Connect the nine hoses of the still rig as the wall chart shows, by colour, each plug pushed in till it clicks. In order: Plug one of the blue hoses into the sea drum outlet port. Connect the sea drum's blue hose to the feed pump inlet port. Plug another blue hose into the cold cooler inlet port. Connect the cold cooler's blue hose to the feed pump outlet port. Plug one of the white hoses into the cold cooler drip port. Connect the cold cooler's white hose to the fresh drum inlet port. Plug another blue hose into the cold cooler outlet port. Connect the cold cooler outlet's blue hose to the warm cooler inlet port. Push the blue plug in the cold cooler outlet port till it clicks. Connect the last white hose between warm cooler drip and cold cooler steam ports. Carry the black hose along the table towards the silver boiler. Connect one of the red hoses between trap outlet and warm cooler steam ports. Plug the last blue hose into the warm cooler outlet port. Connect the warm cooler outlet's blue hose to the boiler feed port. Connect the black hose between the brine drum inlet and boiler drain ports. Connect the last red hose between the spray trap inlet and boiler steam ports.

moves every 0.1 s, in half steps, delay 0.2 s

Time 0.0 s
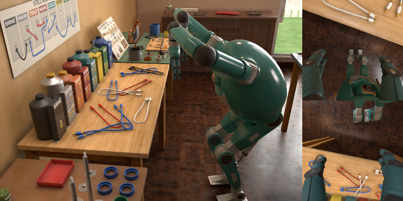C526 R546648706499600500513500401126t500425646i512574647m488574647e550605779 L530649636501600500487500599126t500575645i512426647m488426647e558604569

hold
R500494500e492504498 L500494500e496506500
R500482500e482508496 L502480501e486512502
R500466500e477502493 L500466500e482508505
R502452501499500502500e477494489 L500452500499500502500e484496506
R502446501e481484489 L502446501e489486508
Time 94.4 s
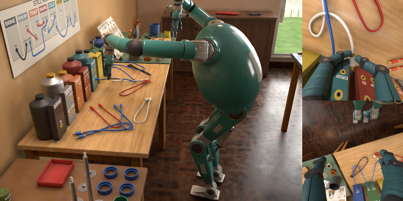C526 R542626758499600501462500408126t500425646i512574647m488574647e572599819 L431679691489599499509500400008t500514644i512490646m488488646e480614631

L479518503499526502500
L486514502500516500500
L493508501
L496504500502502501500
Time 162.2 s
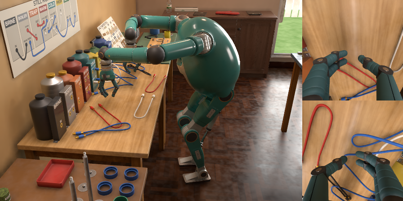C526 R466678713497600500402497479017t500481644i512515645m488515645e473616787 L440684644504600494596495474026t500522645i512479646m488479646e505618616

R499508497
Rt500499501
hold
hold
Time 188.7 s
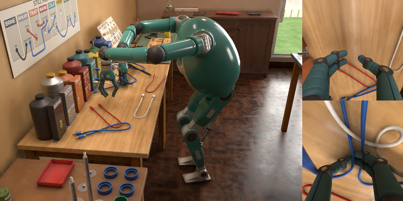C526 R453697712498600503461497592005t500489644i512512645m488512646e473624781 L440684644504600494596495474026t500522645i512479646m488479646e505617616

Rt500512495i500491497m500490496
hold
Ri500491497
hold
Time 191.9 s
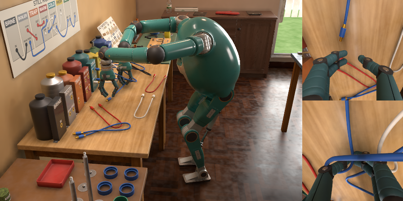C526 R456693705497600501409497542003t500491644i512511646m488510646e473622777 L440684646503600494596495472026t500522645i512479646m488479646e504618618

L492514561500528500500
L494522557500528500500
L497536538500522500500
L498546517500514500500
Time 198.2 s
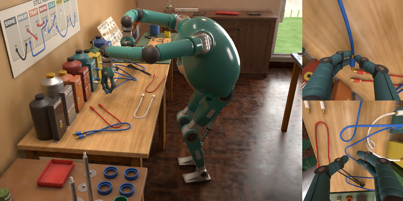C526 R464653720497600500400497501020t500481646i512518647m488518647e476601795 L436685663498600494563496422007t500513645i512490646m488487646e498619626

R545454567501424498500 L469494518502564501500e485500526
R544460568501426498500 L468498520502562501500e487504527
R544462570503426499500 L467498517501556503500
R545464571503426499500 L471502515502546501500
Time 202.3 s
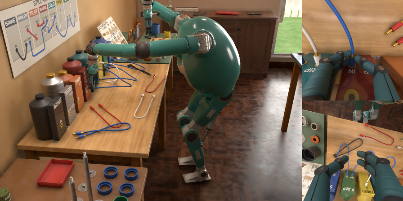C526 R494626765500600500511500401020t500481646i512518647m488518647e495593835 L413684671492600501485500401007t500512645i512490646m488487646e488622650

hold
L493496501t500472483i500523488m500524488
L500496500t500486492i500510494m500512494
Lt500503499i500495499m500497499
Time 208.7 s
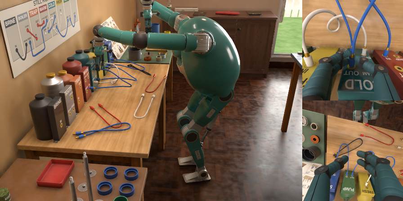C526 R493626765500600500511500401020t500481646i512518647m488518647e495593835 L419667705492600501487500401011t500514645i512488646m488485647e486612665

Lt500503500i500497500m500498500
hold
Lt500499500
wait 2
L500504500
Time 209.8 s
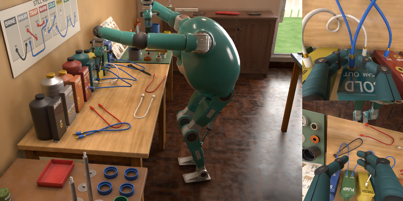C526 R493626765500600500511500401020t500481646i512518647m488518647e495593835 L419668704493600501487500401020t500519646i512482646m488482647e486613665

Lt500495500i500504500m500505500
hold
Lt500495500m500505500
Lt500495500i500504500m500502500
Lt500500499i500504501m500500499
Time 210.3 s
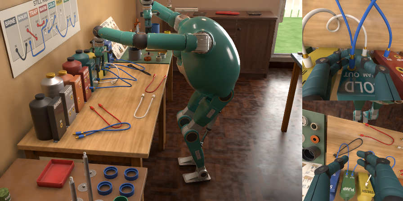C526 R493626765500600500511500401020t500481646i512518647m488518647e495593835 L419668705492600501487500401014t500515646i512485646m488485647e486613665

Lt500500499i500504500
Li500505500
Li500506500
Li500501500
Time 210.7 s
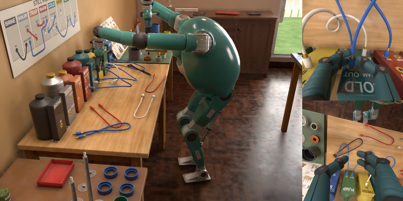C526 R493626765500600500511500401020t500481646i512518647m488518647e495593835 L419668705492600501487500401012t500516645i512489647m488484646e486613665

Lt500486495i500510496m500510497
Lt500474487i500519490m500520492
Lt500466479i500526484m500526487
Li500526485
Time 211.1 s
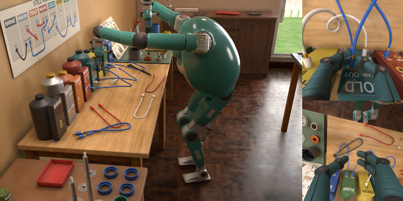C526 R493626765500600500511500401020t500481646i512518647m488518647e495593835 L419668704493600501487500401008t500514645i512491647m488486646e486613665

hold
Lm500525488
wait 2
L495498502
L490498502
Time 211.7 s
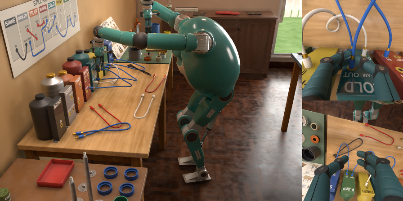C526 R493626765500600500511500401020t500481646i512518647m488518647e495593835 L419668704492600501487500401007t500513644i512491646m488486646e486613664

L488500503
L485500504
hold
L490500502
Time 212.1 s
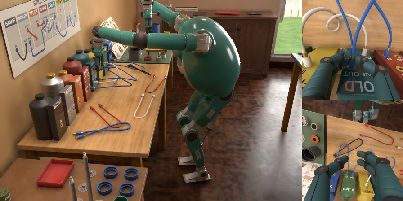C526 R494626764500600500511500401020t500481646i512518647m488518647e495593835 L418668705493600501487500401007t500513644i512491646m488486646e486613668

hold
hold
L488500501
L486500502
L483500503
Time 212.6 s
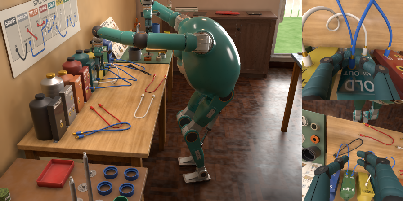C526 R494626764500600500511500401020t500481646i512518647m488518647e495593835 L417668705493600501487500401007t500513644i512491646m488486645e486613668

L481500502
hold
L481500502
hold
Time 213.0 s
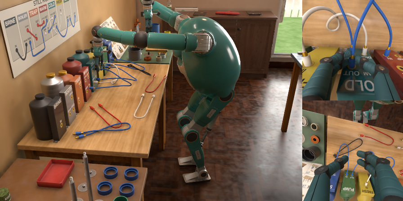C526 R494626764499600500511500401020t500481646i512518647m488518647e495593835 L417668705494600501487500401007t500513644i512491646m488486645e486613670

hold
L491500500t500472483i500523488m500522490
L500500500t500486493i500509495m500511496
L502500501t500503499i500494499m500497500
L500500500t500509501i500488500m500493501
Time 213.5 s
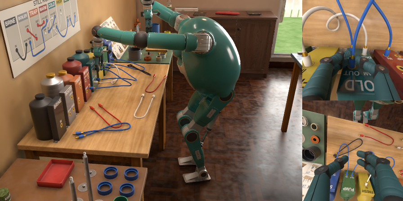C526 R494626765500600500511500401020t500481646i512518647m488518647e495593835 L418668705493600501487500401007t500513644i512491646m488486646e486613667

Lt500510501i500487501m500492501
Lt500509502i500490501m500493501
Lt500503501i500496501m500497501
Lm500499500
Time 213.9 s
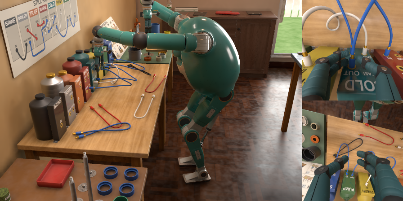C526 R493626765500600500511500401020t500481646i512518647m488518647e495593835 L418668705492600501487500401024t500521645i512480646m488480646e486613666

Li500501500
R499508502500504500500t500497500i500503500m500503500 L502492501m500501500
R497520505500508500500 L504478500
R496536509499522502500 L517458497500506500500
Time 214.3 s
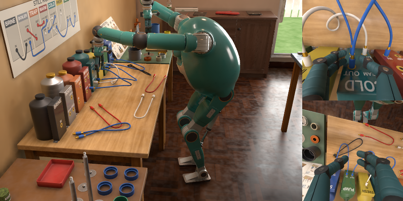C526 R493626765500600500510500400020t500481646i512518647m488518647e495593835 L418667705492600501487500401027t500523646i512478647m488478647e486613666

R492550512499542502500 L541440493500514500500
R491560513499560502500 L565438494498526499500e514462431
R490562515498574504500 L588450498498538499500e516466426
R490560515498580504500 L604480506499548497500e519486425
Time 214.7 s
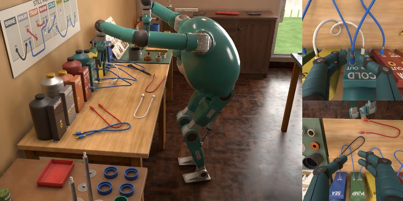C526 R492637767499600500480499402025t500478646i512521647m488521647e498596840 L426656704492600501476499403027t500523646i512478647m488479647e488606656

R491560513498580504500 L610514516497556496500e517506437
R491560513500580504500 L612542521496562498500e513520451
R490560515501578503500 L610554525496566498500e510526462
R491558513501568503500 L608564526496568498500e505530476
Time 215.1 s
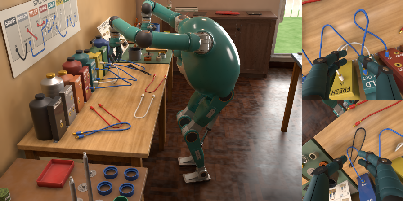C526 R490651771495600501428497431025t500478646i512521647m488521647e501599844 L450656707493600502439497421027t500523646i512478647m488479647e492606642

R492548512501552503500 L602566528498564499500
R496538509501536503500 L598564528498558499500
R497526505499522502500 L591560527498550499500
R498516504500512500500 L578550523498538499500
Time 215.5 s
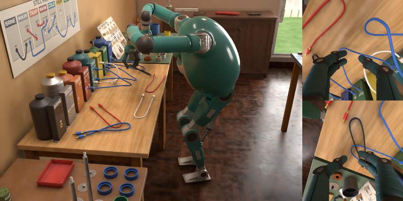C526 R488661773495600503407496464025t500478646i512521647m488521647e502602845 L470669712493600503412495453027t500523646i512478647m488479647e493611638

R498508504500506500500 L559540516498526499500
L541528511500516500500
L530520508501510498500
L518510504
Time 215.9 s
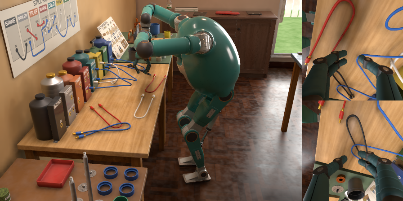C526 R487664774494600503404496472025t500478646i512521647m488521647e502604846 L487679716494600504402495479027t500523646i512478647m488479647e492618640

L508506502500502500500
L502502501
hold
hold
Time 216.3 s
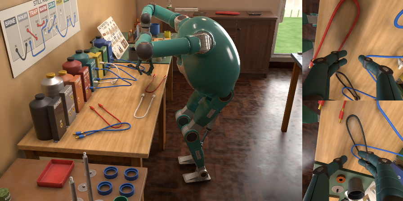C526 R487664774494600503404495472025t500478646i512521647m488521647e502604846 L489681717494600504402495481027t500523646i512478647m488479647e492620640

B500501499
B500504498
B500508496
B500513494
B500517491
B501521489
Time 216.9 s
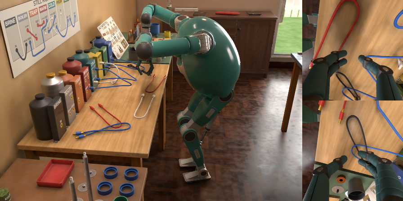C526 R488664773494600503404495473025t500478646i512521647m488521647e504604843 L489681715494600504402495482027t500523646i512478647m488479647e491620638

B501525487
B501528486
B501530485
B501532483
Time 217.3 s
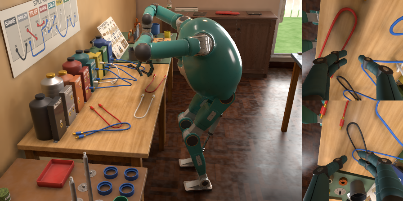C526 R490664766494600504403495476025t500478646i512521647m488521647e509604836 L490681709494600504401495486027t500523646i512478647m488479647e488620631

B501534482
B501536482
B501537481
B501537481
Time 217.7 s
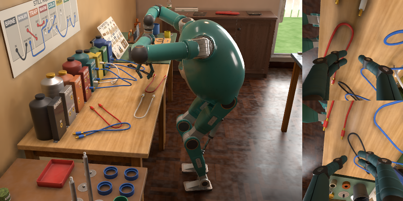C526 R494664756495600504402495481025t500478646i512521647m488521647e516604824 L490681699495600504401495491027t500523646i512478647m488479647e484620621

B501537481
B501536482
B501535482
B501533483
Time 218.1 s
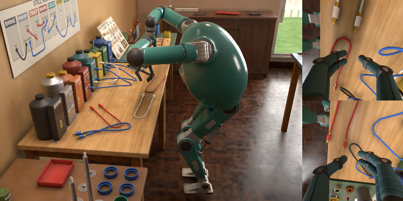C526 R496664744495600504401495487025t500478646i512521647m488521647e523604812 L489681688495600505400495497027t500523646i512478647m488479647e479620610

B501530484
B501528486
B500525487
B500521489
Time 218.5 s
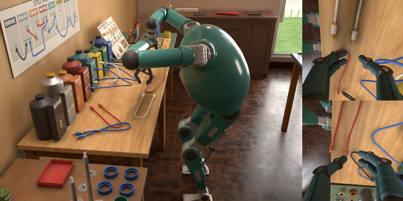C526 R498664734495600505400495492025t500478646i512521647m488521647e528604801 L488681678495600505400495502027t500523646i512478647m488479647e474620602

B500517491
B500513493
R499502502 B500509495
B501505498
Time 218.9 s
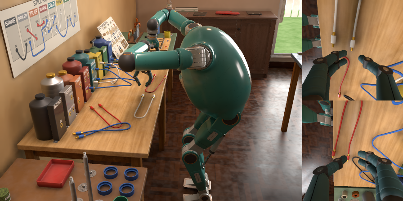C526 R499664728495600505400495495025t500478646i512521647m488521647e531604794 L487681672495600505400495505027t500523646i512478647m488479647e471620597

hold
hold
hold
hold
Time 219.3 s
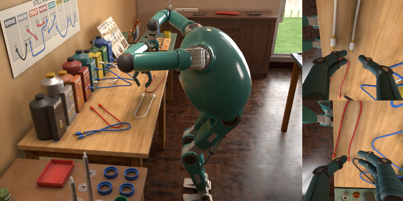C526 R499664727495600505400495496025t500478646i512521647m488521647e531604793 L487681671495600505400495506027t500523646i512478647m488479647e471620596

hold
hold
hold
L499508493500502500500
L499518484500504500500
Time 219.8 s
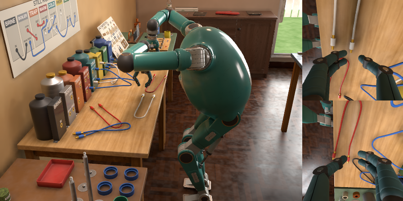C526 R499664727495600505400495496025t500478646i512521647m488521647e531604793 L487681671495600505400495506027t500523646i512478647m488479647e471620596

L498534477500508500500
L496546476500510500500
L498552486500508500500
L500548496500506500500
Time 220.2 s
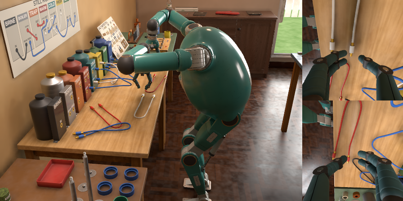C526 R499664727495600505400495496025t500478646i512521647m488521647e531604793 L487686667496600505401495510027t500523646i512478647m488479647e471624591

L501538498
L500524500
L500514500
hold
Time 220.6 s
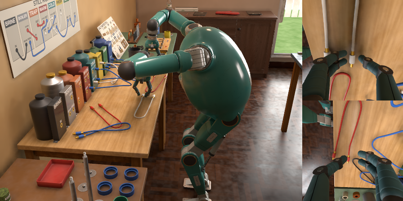C526 R499664727495600505400495496025t500478646i512521647m488521647e531604793 L487696666496600506401495514027t500523646i512478647m488479647e472629591

hold
L498504499t500494500i500504501m500506500
hold
Lt500494500m500506500
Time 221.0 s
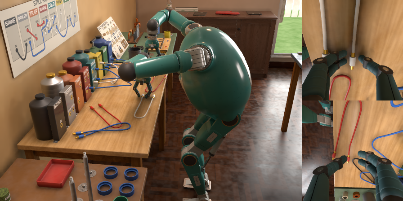C526 R499664727495600505400495496025t500478646i512521647m488521647e531604793 L487697666496600505401495514025t500522646i512479646m488480647e472629591

Lt500494500i500505500m500506500
Lt500494500i500506500m500506500
Lt500497500m500506500
Lt500500499i500505500m500501499
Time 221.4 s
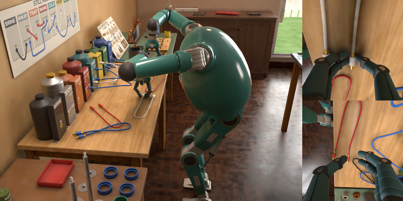C526 R499664727495600505400495496025t500478646i512521647m488521647e531604793 L487697666496600505401496514014t500515646i512483647m488486647e472629591

Li500505500
Li500505500
Li500505500
Li500505500
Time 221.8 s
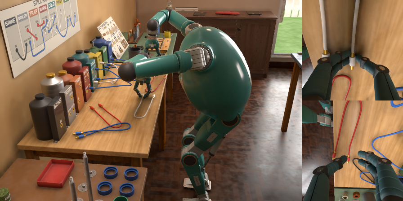C526 R499664727495600505400495496025t500478646i512521647m488521647e531604793 L487697666496600506401495514012t500516645i512488646m488486647e472629591

Lt500496499i500502499m500504499
Lt500488496i500507497m500509497
Lt500482492i500512494m500514494
Lt500481491i500514494m500515494
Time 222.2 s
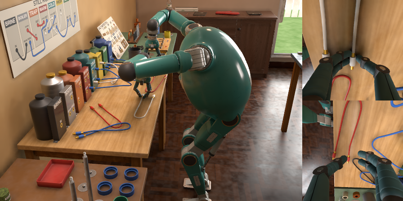C526 R499664727495600505400495496025t500478646i512521647m488521647e531604793 L487697666496600505401495514010t500515645i512490646m488487647e472629591

hold
Lm500515494
hold
hold
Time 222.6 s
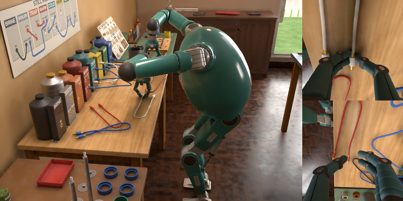C526 R499664727495600505400495496025t500478646i512521647m488521647e531604793 L487697666496600506401495514008t500513645i512490646m488487646e472629591

L500484500t500477488i500518492m500519492
R499502497 L496466498500498500500t500476487i500519491m500520491
R499506484 L482452496500490500500
R496512462500502500500 L465448490500476500500m500520491
R491522431500504500500 L436454480501458498500
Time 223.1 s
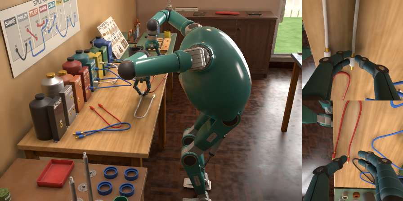C526 R499665725495600505400495496025t500478646i512521647m488521647e529604792 L485690666496600505401495510007t500513645i512490646m488487646e472625590

R489532403500506500500 L410464474502440496500
R487540385500510500500 L397472470502428496500e507478472
R485542375500510500500 L393474468501422498500
R485542375500510500500 L396478467501424498500
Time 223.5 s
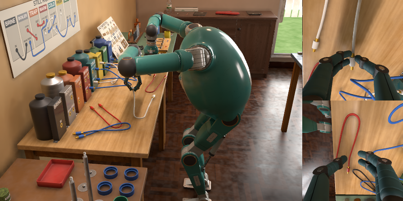C526 R497671706496600505400496501025t500478646i512521647m488521647e507611777 L467682661496600504405497468007t500513645i512490646m488487646e473620584

R487540380499510502500e429528381 L403486470501434498500
R490534397499508502500 L422500477503450499500
R491526418497506501500 L444512483502464501500
R493518445 L471522490500478500500
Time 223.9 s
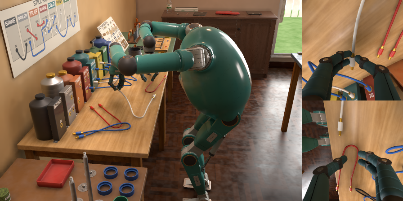C526 R494680680496600506400495508025t500478646i512521647m488521647e491618750 L446679654496600503432500427007t500513645i512490646m488487646e474619582

R496512467 L490522497499488502500
R498506481 L497516501
R500502491500500500500 L500508500
L502504501500500500500
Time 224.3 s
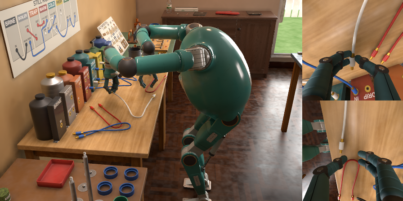C526 R493683671496600506401495510025t500478646i512521647m488521647e488620743 L442683653495600502441499419007t500513645i512490646m488487646e474621583

hold
L500500500
hold
R501502498500502500500
R508506493500504500500
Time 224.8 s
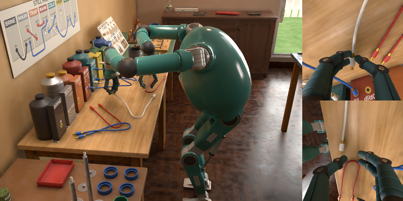C526 R493683671496600506401495510025t500478646i512521647m488521647e488621742 L442684653495600502441499419007t500513645i512490646m488487646e473621583

R518510486500510500500
R531518477500520500500
R536530471500528500500
R528544480500528500500
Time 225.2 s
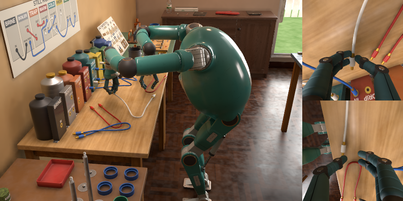C526 R496685668496600506401495516025t500478646i512521647m488521647e487623738 L442684653495600502441499419007t500513645i512490646m488487646e473621583

R513550491500522500500
R504542497
R501530498
R500518500
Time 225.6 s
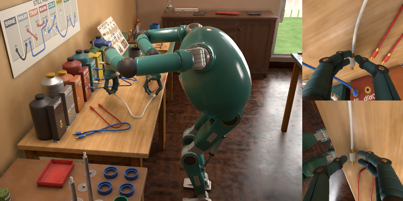C526 R501693665497600507406495533025t500478646i512521647m488521647e487628734 L442684653495600502441499419007t500513645i512490646m488487646e473621583

hold
Rt500499500
R497506501t500498500
hold
